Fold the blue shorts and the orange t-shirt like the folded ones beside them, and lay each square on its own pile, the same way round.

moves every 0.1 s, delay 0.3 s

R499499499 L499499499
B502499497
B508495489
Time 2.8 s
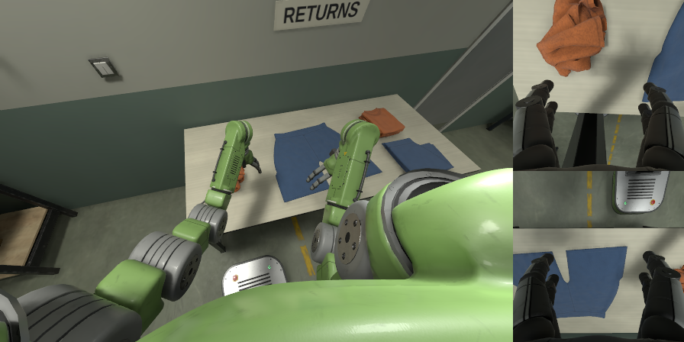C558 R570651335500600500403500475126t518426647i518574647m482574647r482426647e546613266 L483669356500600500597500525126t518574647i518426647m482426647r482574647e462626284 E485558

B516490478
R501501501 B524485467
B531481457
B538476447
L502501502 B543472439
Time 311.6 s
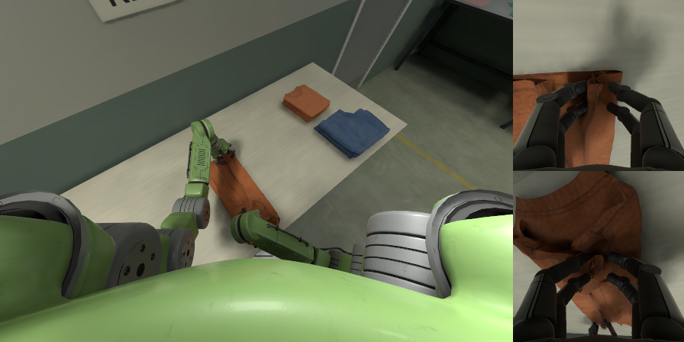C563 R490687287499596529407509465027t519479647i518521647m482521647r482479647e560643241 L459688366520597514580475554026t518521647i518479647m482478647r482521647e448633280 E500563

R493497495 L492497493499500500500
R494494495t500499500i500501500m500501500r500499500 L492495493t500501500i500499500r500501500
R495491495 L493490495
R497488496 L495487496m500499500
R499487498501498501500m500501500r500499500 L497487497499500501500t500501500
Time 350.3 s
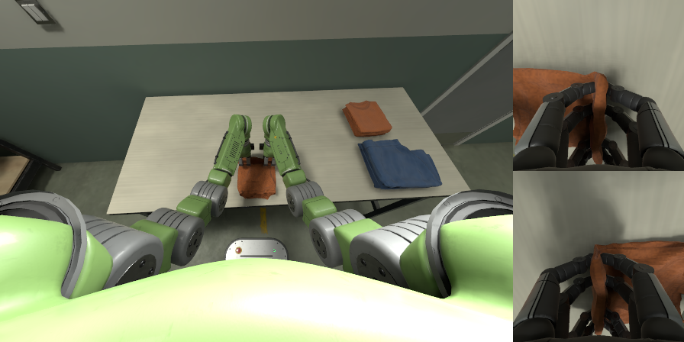C563 R514691361497600494500494400003t518490643i518509643m482510643r482490643e535628290 L484691361503600494501506600003t519510644i518491643m482490643r482510643e461628290 E500563

R500478499e499477503 L500478499e501477502
R500479500e500477503 L500479500e500477502
R500481500i500465476m500464476r500537476e500478503 L500481499e500477502
R500487499t500525485e500480502 L500487499e500480502
L500494498
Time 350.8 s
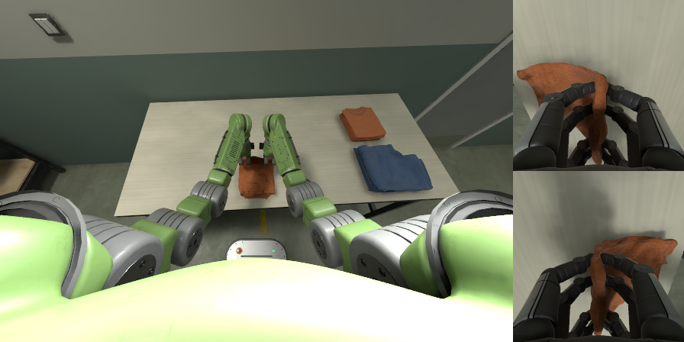C563 R514689361497600494500494400003t518490644i518509643m482510643r482490643e535628290 L484689361503600494501506600003t519510644i518491643m482490643r482510643e461628290 E500563

Rm500463476r500537475
hold
hold
Ri500464476m500463475
hold
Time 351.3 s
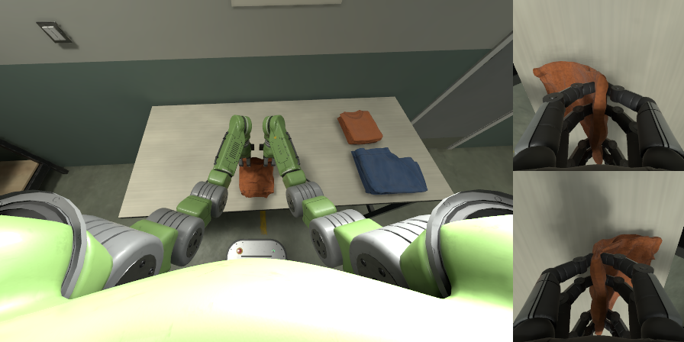C563 R514691361497600494500494400003t518490644i518509643m482510644r482491644e535628290 L485691361503600494501506600003t519510644i518491643m482490643r482510643e461628290 E500563

hold
R500484498504500500500 L500484499505500500500
R500469498509500500500 L500470499509500500500
R500462498511500500500 L500463498511500500500
R500464498511500500500 L499464498511500500500i500535477
R500465500512500500500 L500465500512500500500r500463475
R500466502512500500500t500526485r500538474 L500467502512500500500
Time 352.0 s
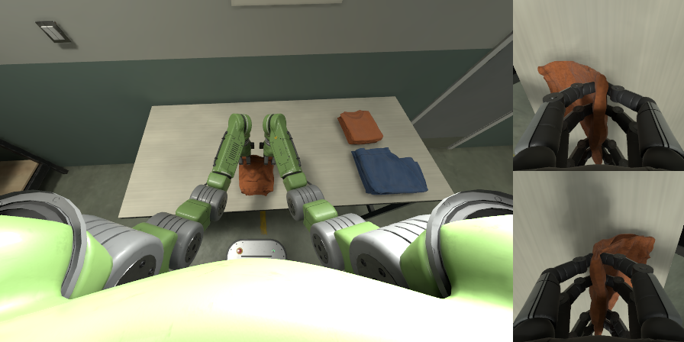C563 R514685361497600500500500400003t518490644i518508643m482510644r482491644e536629286 L485685361503600501501499600003t519510644i518491643m482490643r482510644e461629286 E500563

R500467504514500500500 L500467504514500500500
R500468506515500500500 L500467506515500500500
R500468507516500500500t501527484m500463475 L500468507516500500500t500473484
R499468509516500500500r500539473 L500469508516500500500
R499469510516500500500 L500469510516500500500
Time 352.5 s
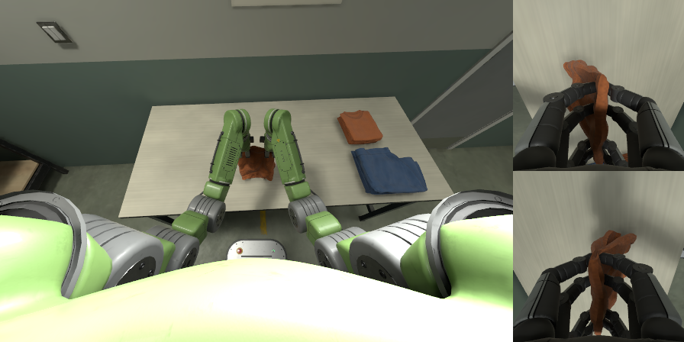C563 R514665363497596526500526404002t518489644i518508643m482510643r482490644e537632277 L484665364504596526501474596003t519511644i518492642m482491643r482510644e459632278 E500563

R500471512516500500500 L500471513516499500500r500462474
R500473516516500500500 L500473516517499500500
R500475520517500500500t500528483r500540472 L500475519517500500500
R500475523517500500500 L500475522516500500500
R499477522516500500500 L500477523515500500500
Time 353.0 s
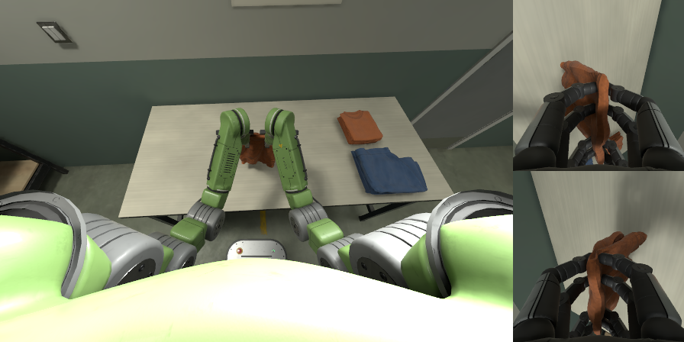C563 R514650370497586550500550414002t518489645i518507643m482509643r482489645e538633274 L484650370503586551500449586003t519511644i518492642m482491643r482511644e459633275 E500563

R500486514510500500500 L500486514510500500500
R500495504 L500494504r500461473
hold
L500499498501500500500
R500499498
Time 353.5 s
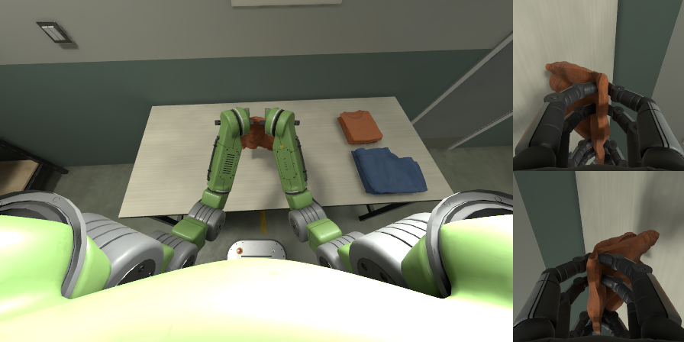C563 R514638381497570571500571430002t518489645i518506642m482508643r482489645e537634274 L485638381503570571500429570002t519511644i518493642m482492643r482511645e459634274 E500563

hold
hold
hold
hold
hold
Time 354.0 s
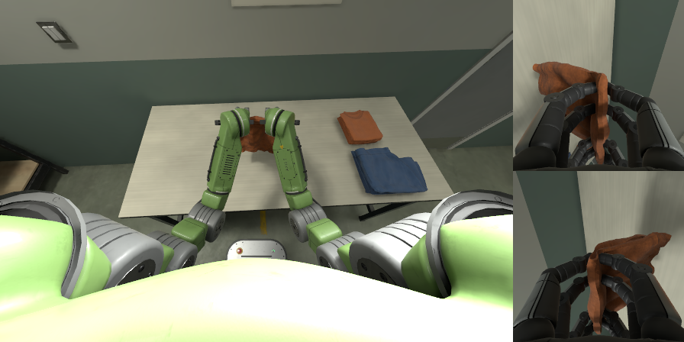C563 R514638381497570571500571430002t518489645i518506642m482508643r482489645e537634274 L485638381503570572500428570002t519511644i518493642m482492643r482511645e459634274 E500563

hold
hold
hold
hold
hold
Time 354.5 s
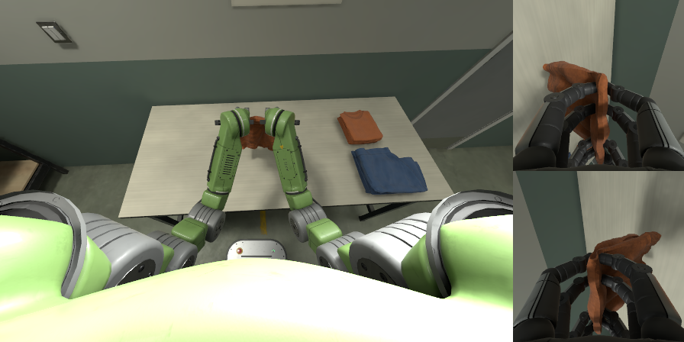C563 R514638381497570571500571430002t518489645i518506642m482508643r482489645e537634274 L485638381503570572500428570002t519511644i518493642m482492643r482511645e459634274 E500563

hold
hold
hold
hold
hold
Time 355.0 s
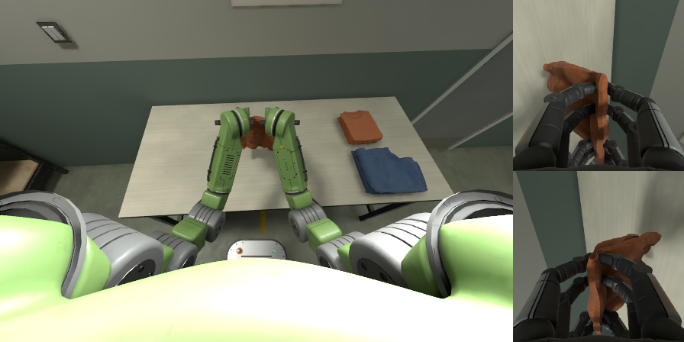C563 R514638381497570571500571430002t518489645i518506642m482508643r482489645e537634274 L485638381503570572500428570002t519511644i518493642m482492643r482511645e459634274 E500563

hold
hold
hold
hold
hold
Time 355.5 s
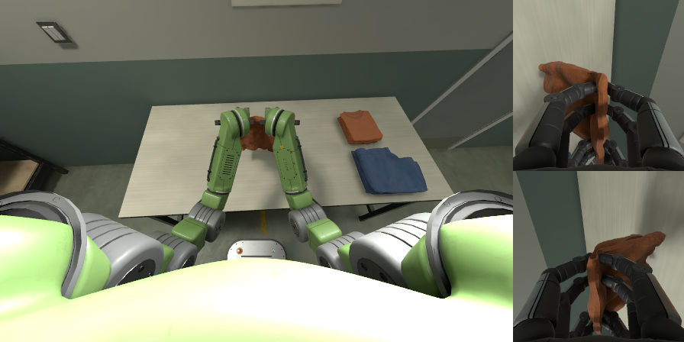C563 R514638381497570571500571430002t518489645i518506642m482508643r482489645e537634274 L485638381503570572500428570002t519511644i518493642m482492643r482511645e459634274 E500563

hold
B501496500
B503491500
B505485501
B506479501
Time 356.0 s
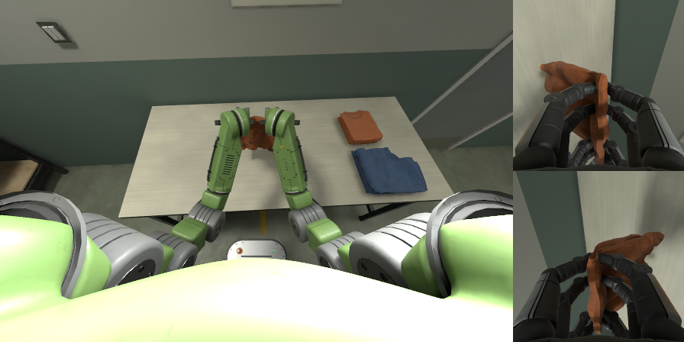C563 R514638381497570571500571430002t518489645i518506642m482508643r482489645e538634274 L485638381503570572500428570002t519511644i518493642m482492643r482511645e460634274 E500563

B508473502
B510467502
B512462502
B513458502
B515454502
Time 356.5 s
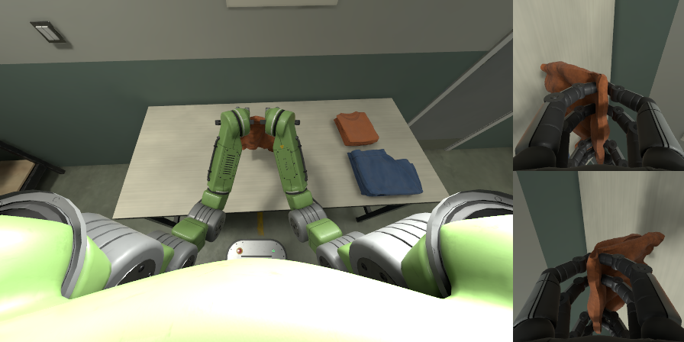C563 R514638381498570571500571430002t518489645i518506642m482508643r482489645e540634275 L485638381503570572500428570002t519511644i518493642m482492643r482511645e462634275 E500563

B516450502
B517446503
B518442503
B519439503
B520437503
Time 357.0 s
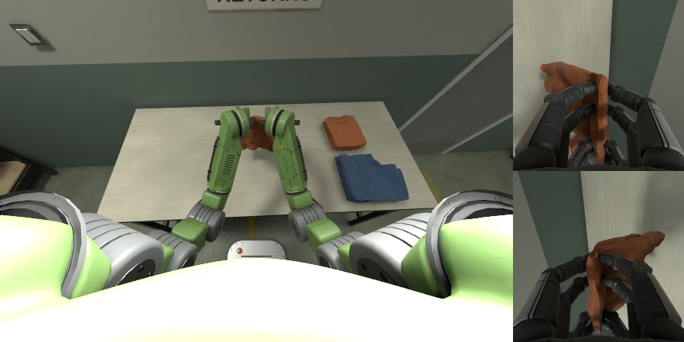C563 R514638381498570571500571430002t518489645i518506642m482508643r482489645e541634275 L485638381503570572500428570002t519511644i518493642m482492643r482511645e463634275 E500563

B520435503
B521433503
B521432504
B521432504
B521432503
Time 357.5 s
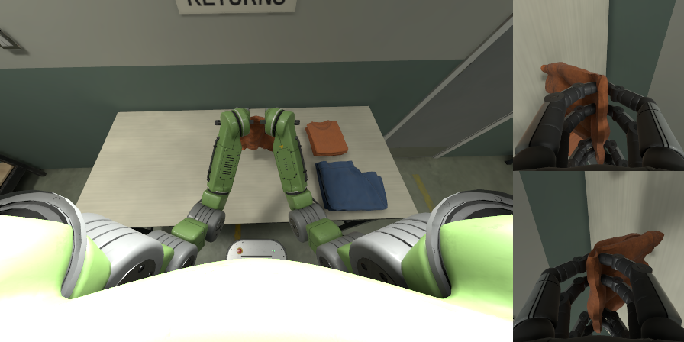C563 R514638381497570571500571430002t518489645i518506642m482508643r482489645e541634275 L485638381503570572500428570002t519511644i518493642m482492643r482511645e463634275 E500563

B521433503
B521434504
B520436504
B520438503
B519440502
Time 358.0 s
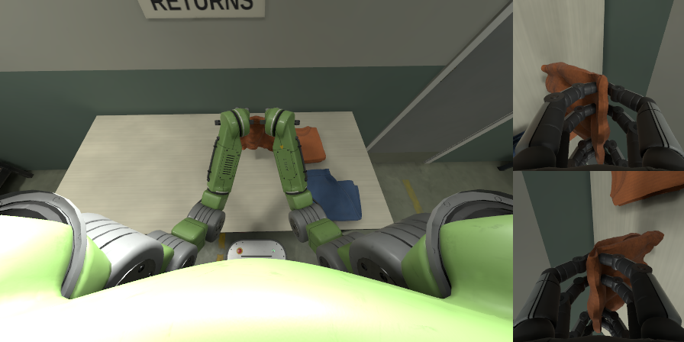C563 R514638381497570571500571430002t518489645i518506642m482508643r482489645e541634275 L484638381503570572500428570002t519511644i518493642m482492643r482511645e462634275 E500563

B518443503
B516447503
B515451503
B514455502
B513459502
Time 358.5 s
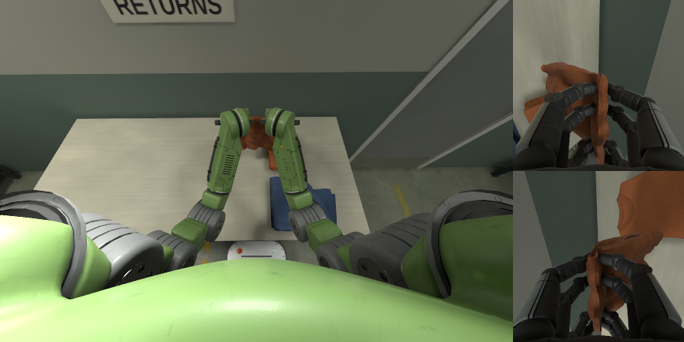C563 R514638381497570571500571430002t518489645i518506642m482508643r482489645e539634274 L484638381503570572500428570002t519511644i518493642m482492643r482511645e461634275 E500563

B511465501
B509470501
B508475501
B506481502
B504487501
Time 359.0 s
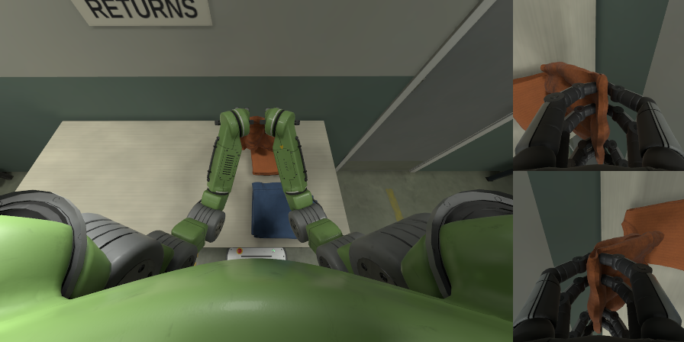C563 R513638381497570571500571430002t518489645i518506642m482508643r482489645e538634274 L484638381503570572500428570002t519511644i518493642m482492643r482511645e460634274 E500563

B502493500
hold
hold
hold
hold
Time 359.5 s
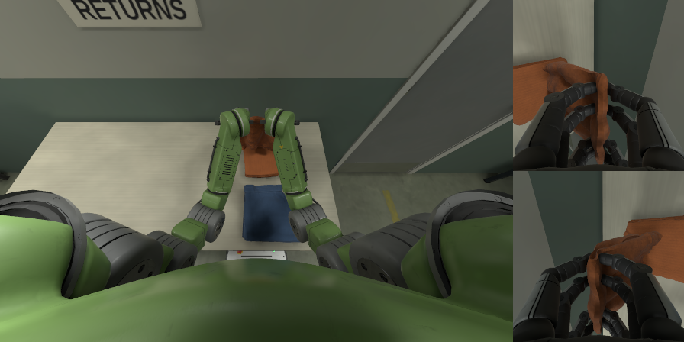C563 R513638381497570571500571430002t518489645i518506642m482508643r482489645e536634273 L484638381503570572500428570002t519511644i518493642m482492643r482511645e458634274 E500563

hold
hold
hold
hold
hold
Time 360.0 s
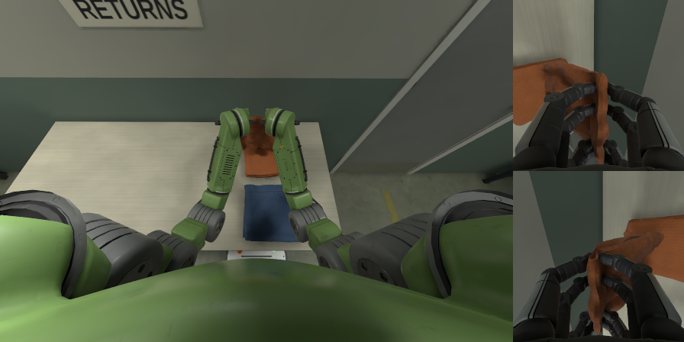C563 R514638381497570571500571430002t518489645i518506642m482508643r482489645e538634274 L485638381503570572500428570002t519511644i518493642m482492643r482511645e459634274 E500563

hold
hold
hold
hold
R503499508501499500500 L503499507501499500500
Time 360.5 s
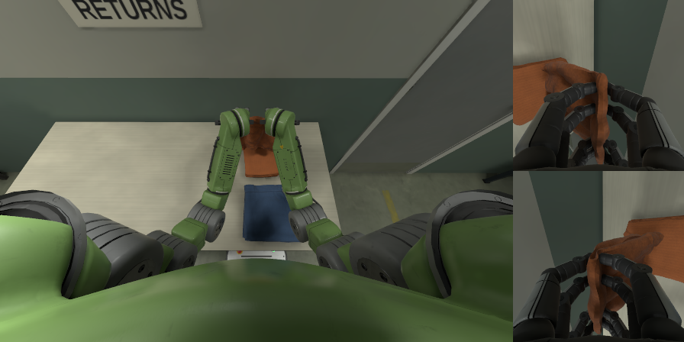C563 R514638381497570571500571430002t518489645i518506642m482508643r482489645e538634274 L485638381503570572500428570002t519511644i518493642m482492643r482511645e459634274 E500563

R505499517502499500500 L505499515502499500500
R505500521502499500500 L506500519502499500500
R505501521502498500500 L505500520502499500500
R505500520503498500500 L504500519503498500500
R504499519503499500500 L504500517
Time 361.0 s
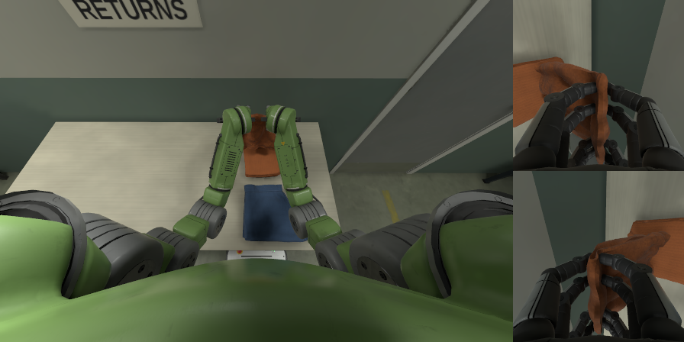C563 R515638386497569572501572431002t518489645i518506642m482508643r482489645e537633276 L486638386503569573500427569002t519511644i518493642m482492643r482511645e460633277 E500563

R503499518503499500500 L504500516502499500500
R503499518503498500500 L503500516503498500500
R503501518 L502500517
R502501518502499500500 L502501517502499500500
R501501518503499500500 L501502518502499499500
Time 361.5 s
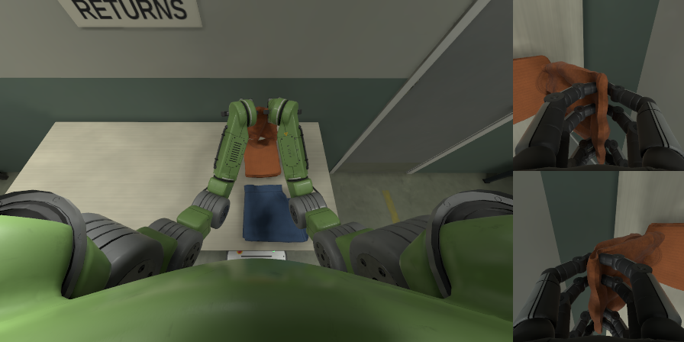C563 R517639398495566575503575434002t518489645i518506642m482508643r482489645e538631283 L488639397500566575498425566002t518511644i518493642m482492643r482511645e463630284 E500563

R501503518503499501500 L500503518503499499500
R500505519503499501500 L499505519503499500500
R499508520 L499508519
R498510519502500500500 L499511518502500500500
R498513515502500500500 L498513515503500500500t500472483
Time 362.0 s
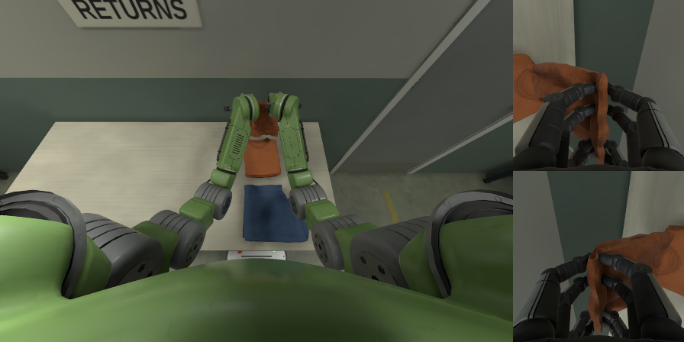C563 R518641409493563577503578437002t518489645i518506642m482508643r482489645e538628289 L489641407499563578496422563002t518511644i518493642m482492643r482511645e465627290 E500563

R499514508 L498514508
R500514501 L499513501
R500515493 L500515493500500500500
R500516487 L501517487
R501515484500500500500 L501516484499500500500
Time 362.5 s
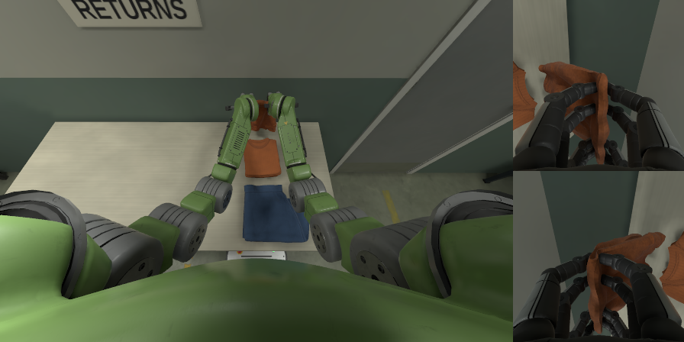C563 R518648415493561579503579439002t518489645i518506642m482508643r482489645e537627292 L488648414498561579496421561002t518511644i518493642m482492643r482511645e465626292 E500563

R501514484499500500500 L501514484
R500513483 L501512484499500499500
R500512482499500499500 L501512482
R501511481498500499500 L500511481499500500500
R501510481 L500510481
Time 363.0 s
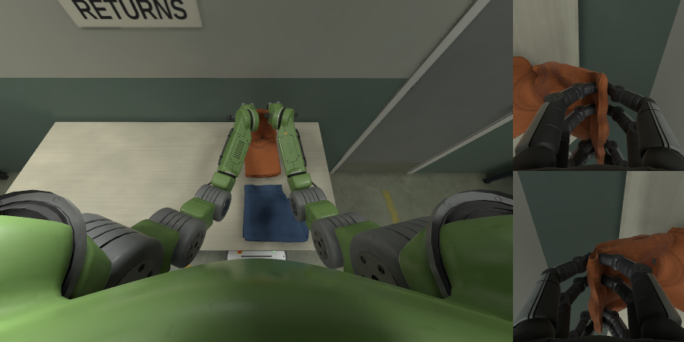C563 R518656409493562578503578438002t518489645i518506642m482508643r482489645e538632285 L489657407499563578496422562002t518511644i518493642m482492643r482511645e463631286 E500563

R501511481 L501510481499500500500
R501511482499500500500 L501511481
R501511482 L501512482499500500500
R501511483499500500500 L501512483499500500500
R501513482 L501512482499500500500
